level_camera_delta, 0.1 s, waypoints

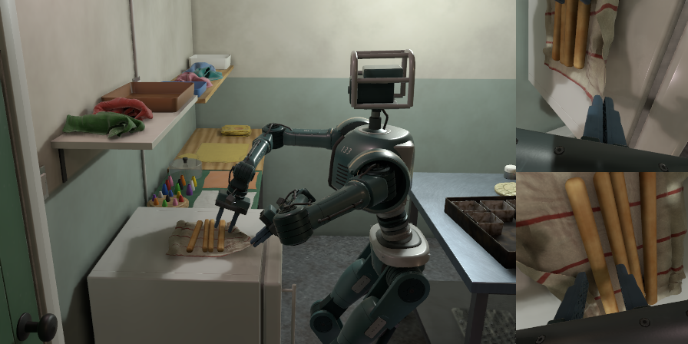R -119 730 1589, -35 94 -1, -94 -35 -2, 38. L -10 723 1455, -71 70 5, 70 72 -5, 2. Base. Camera 773, 0 32 95, 100 0 0

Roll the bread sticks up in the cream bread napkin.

R490480500500500504503 L500500500500500499499 B500500500
